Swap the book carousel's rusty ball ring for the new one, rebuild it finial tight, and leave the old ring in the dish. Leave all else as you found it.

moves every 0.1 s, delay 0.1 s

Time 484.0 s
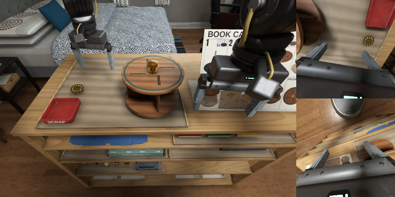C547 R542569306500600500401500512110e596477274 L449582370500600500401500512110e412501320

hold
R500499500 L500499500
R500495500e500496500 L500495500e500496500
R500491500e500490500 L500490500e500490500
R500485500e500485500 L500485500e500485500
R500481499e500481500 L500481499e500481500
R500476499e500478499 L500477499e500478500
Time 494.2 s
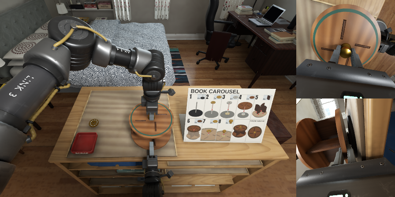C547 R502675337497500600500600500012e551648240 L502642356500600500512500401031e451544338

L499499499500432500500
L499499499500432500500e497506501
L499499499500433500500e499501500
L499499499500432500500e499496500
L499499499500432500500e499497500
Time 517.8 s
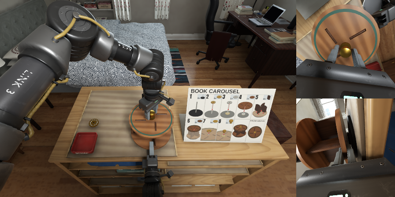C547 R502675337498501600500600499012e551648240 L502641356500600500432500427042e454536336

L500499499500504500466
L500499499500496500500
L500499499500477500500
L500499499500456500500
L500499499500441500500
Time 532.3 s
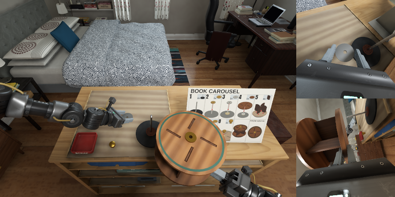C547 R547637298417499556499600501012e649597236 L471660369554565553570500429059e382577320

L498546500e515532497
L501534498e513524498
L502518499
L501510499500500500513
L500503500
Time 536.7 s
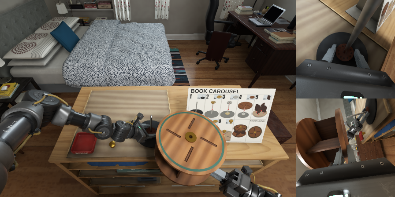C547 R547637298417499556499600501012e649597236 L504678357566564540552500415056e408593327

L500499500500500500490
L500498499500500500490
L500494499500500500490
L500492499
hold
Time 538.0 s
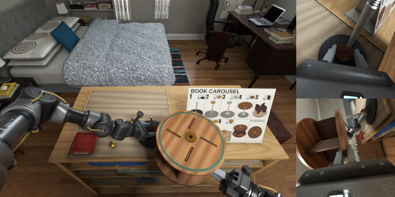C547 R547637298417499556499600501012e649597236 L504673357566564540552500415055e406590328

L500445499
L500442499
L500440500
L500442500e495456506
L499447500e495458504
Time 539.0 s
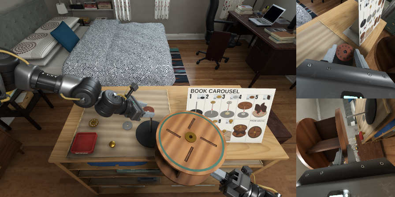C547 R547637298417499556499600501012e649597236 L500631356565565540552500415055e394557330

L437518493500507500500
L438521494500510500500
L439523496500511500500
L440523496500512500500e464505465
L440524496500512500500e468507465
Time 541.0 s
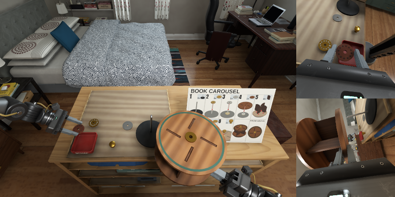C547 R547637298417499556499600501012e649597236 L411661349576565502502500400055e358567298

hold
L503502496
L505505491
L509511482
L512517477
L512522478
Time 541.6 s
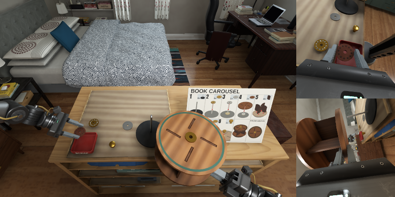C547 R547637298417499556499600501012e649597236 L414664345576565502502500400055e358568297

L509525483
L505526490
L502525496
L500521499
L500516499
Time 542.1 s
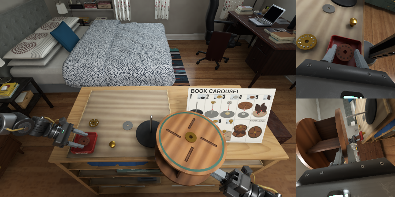C547 R547637298417499556499600501012e649597236 L417676339576564502502500400055e359575297

L500511499
L500506500500500500510
L500503499500500500508
L500500500
hold
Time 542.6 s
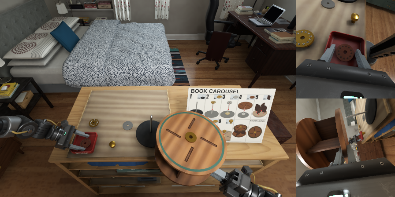C547 R547637298417499556499600501012e649597236 L417680339576564502502500400063e361579298

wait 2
L500495499
L500488500
L500477500500499500500
L499469503500497500503
L499466515500487500500
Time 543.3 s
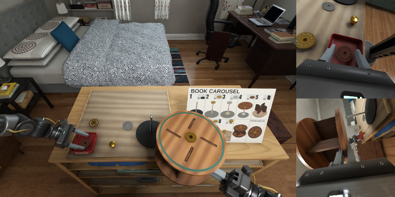C547 R547637298417499556499600501012e649597236 L417676339576565502503500400063e360576297

L497470529500475500505
L495478545500461500500
L493485556500453500500
L494494554501455499500
L497501543501465499500e505509505
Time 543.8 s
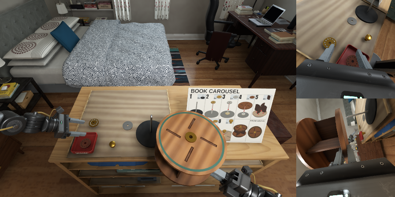C547 R547637298417499556499600501012e649597236 L415664355568565535546500411068e353571289

L500507526501479500500e508510510
L502509513500491500503
L501508504
hold
hold
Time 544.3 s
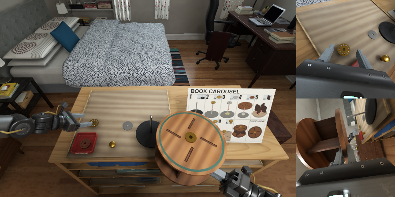C547 R547637298417499556499600501012e649597236 L415666366553565555572500431069e355575291

hold
hold
L501503501
L503506503
L506512506
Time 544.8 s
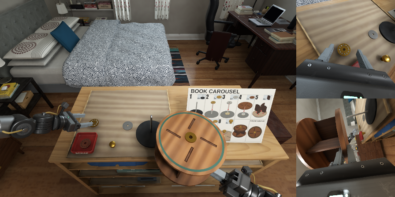C547 R547637298417499556499600501012e649597236 L415667367553565555572500431071e356575291

L509517508
L510520509
L509520508
L506517506
L503513502
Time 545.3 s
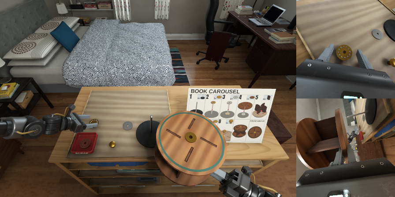C547 R547637298417499556499600501012e649597236 L418674371553565555572499431071e361581296

L501508501
L500506499
hold
hold
hold
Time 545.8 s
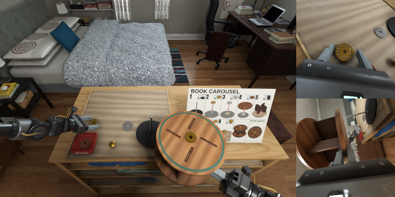C547 R547637298417499556499600501012e649597236 L419679371553565555572500431071e363585298

L500499500501500500460
L499499500501500500460
L499500500500500500460
hold
hold
L500499499500500500460
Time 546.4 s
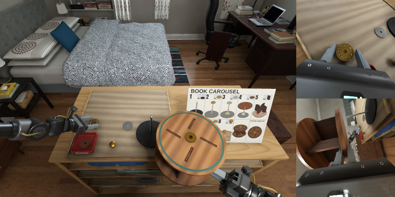C547 R547637298417499556499600501012e649597236 L419679371553564555572500431055e363585298

L500499499500500500490
L500499499500500500490
L500497500500500500490
L500494500
L500492500
hold
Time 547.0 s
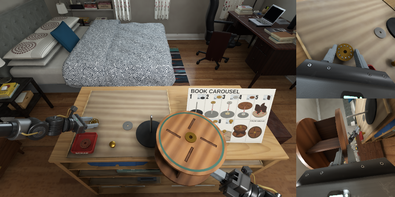C547 R547637298417499556499600501012e649597236 L419678371553564555572500431053e363584298

hold
hold
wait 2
L501492499
L504483498
L515471497501501500500
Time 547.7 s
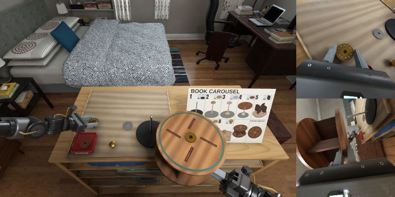C547 R547637298417499556499600501012e649597236 L420675371553565555572500431053e362583297

L529465494500503500500
L543464492500505500500e500482508
L553466490500506500500e506486514
L559468489500507500500e510488518
L560468489500507500500
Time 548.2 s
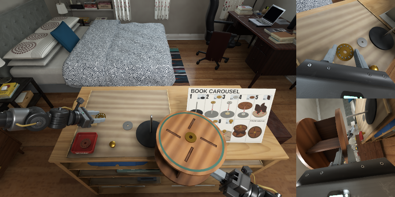C547 R547637298417499556499600501012e649597236 L434661369556564553569500427053e361575299

L559468489500507500500
L559468488500506500500
L559468488500506499500
L559468489500507499500e527489529
L559468489500507500500
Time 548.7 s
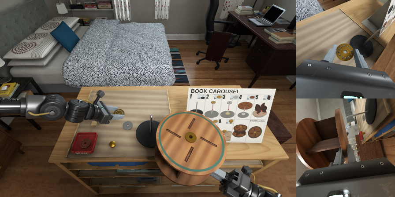C547 R547637298417499556499600501012e649597236 L465645363561564546560500420053e368572310

L558470489500506500500
L557474489500505500500
L554479489500504500500
L549486490
L543494491e539496522
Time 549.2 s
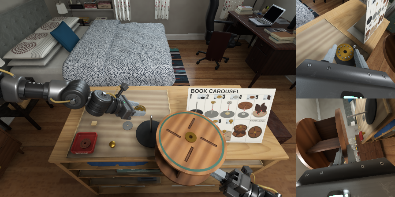C547 R547637298417499556499600501012e649597236 L492633359565564540552500415053e385567324

L531502494e530501515
L520507496
L508510498
L502507498
L499504499
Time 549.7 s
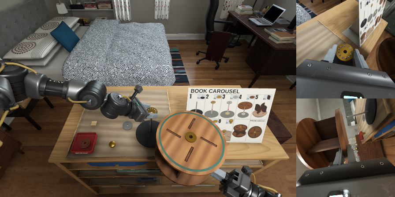C547 R547637298417499556499600501012e649597236 L504634357565564540552500415053e397568330

hold
hold
hold
hold
hold
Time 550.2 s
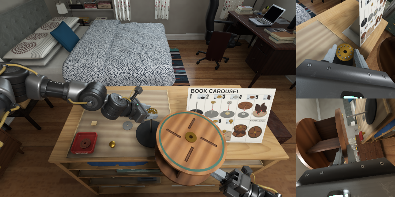C547 R547637298417499556499600501012e649597236 L504635357565564540552500415053e397569330

L498501499
L498503499
L499507499
L499509499
L499512499
L499512500
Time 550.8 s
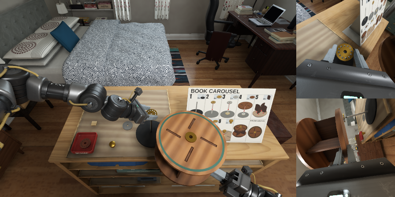C547 R547637298417499556499600501012e649597236 L503638357565564540552500415053e397571330

L499511500
L500507499
L500504499
hold
hold
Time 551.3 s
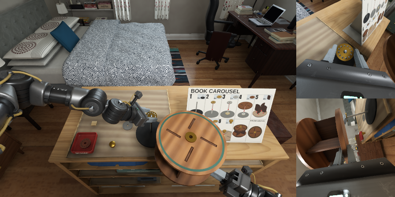C547 R547637298417499556499600501012e649597236 L503642357565564540552500415053e397575329

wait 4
L499499500
hold
hold
L499504500
L499510500
L499522499
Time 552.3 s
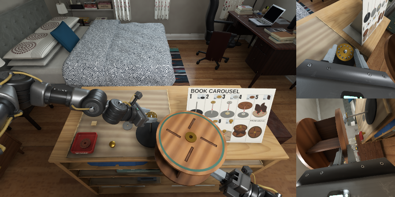C547 R547637298417499556499600501012e649597236 L503643357565564540552500415053e397575329

L499531500
L499539500
L499540500500500500500e507525494
L499541499e508524494
L499540500
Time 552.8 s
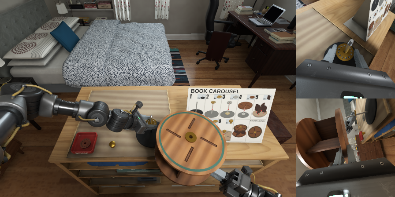C547 R547637298417499556499600501012e649597236 L503659357566564540552500415053e399585327

L499538500
L499533500
L499526500
L499519500
L499511500
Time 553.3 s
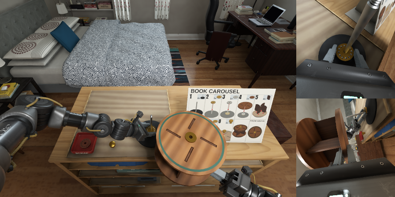C547 R547637298417499556499600501012e649597236 L503674357566564540552500414053e403596324

L499506500500500500519
hold
L499501500
hold
L500500499
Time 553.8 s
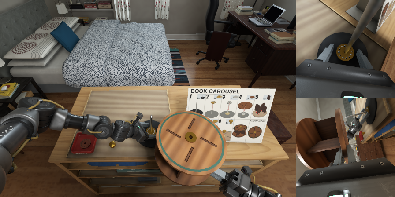C547 R547637298417499556499600501012e649597236 L503677357566564540552500415072e404598323

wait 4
L500500499
L501500499
hold
hold
hold
L498496499
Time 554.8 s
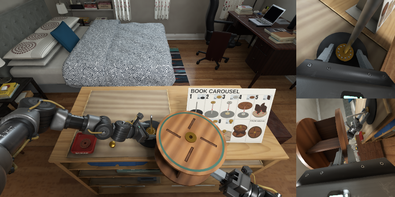C547 R547637298417499556499600501012e649597236 L504678357565564540552500415072e404598323

L496492498
L489484494
L481478490
L470475492500498500500
L461478497500495500500
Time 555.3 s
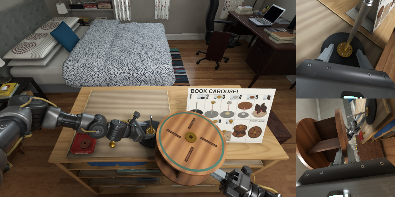C547 R547637298417499556499600501012e649597236 L498671354565564540552500415072e399595323

L452484506500491500500e462483487
L446489514500488500500e462484484
L443493519500487500500e464485482
L445496519500487500500
L455501518500489500500
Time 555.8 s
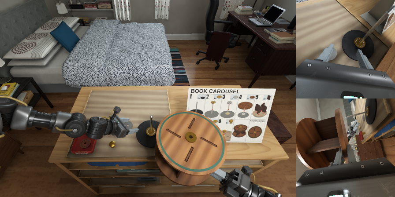C547 R547637298417499556499600501012e649597236 L475665359558565550566500425072e382587316

L469507514500492500500
L485511510
L496510506
L501506503
hold
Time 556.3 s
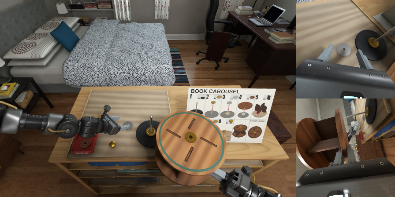C547 R547637298417499556499600501012e649597236 L464668364553565555572500431072e376587312

hold
hold
hold
hold
L502503501
L503506503
